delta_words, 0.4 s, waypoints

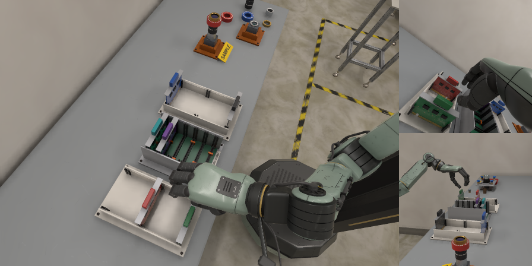R 20 539 132, -38 91 16, -84 -41 34, 33, tips 20 30 148, 27 82 150, 5 83 150, -16 83 145. Camera 698, 8 87 48, 100 -9 0

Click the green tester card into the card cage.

R right 10 down 17 near 39 tipright 1t500500500i500500500m500500500r500500500
